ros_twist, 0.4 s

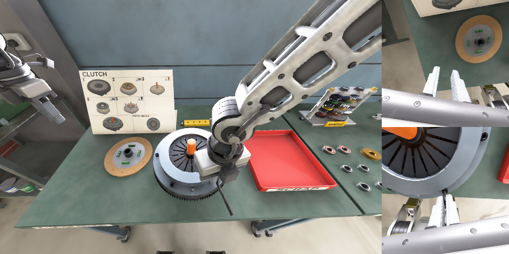R 265 -67 144, -4 -1 -100, 31 -95 0, 5. L 419 419 233, 0 0 -100, -34 -94 0, 24. Base. Head 0 45. Camera 121 0 490, 71 0 -71, 0 -100 0

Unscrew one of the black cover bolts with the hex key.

right_twist: {linear: {x: 0.000, y: -0.004, z: 0.000}, angular: {x: 0.00, y: 0.01, z: 0.42}}
right_gripper: {position: 0.000}
left_twist: {linear: {x: 0.000, y: 0.000, z: 0.000}, angular: {x: 0.00, y: 0.00, z: 0.00}}
left_gripper: {position: 0.024}
cmd_vel: {linear: {x: 0.000, y: 0.000}, angular: {z: 0.000}}
head: {pan: 0.00, tilt: 0.00}
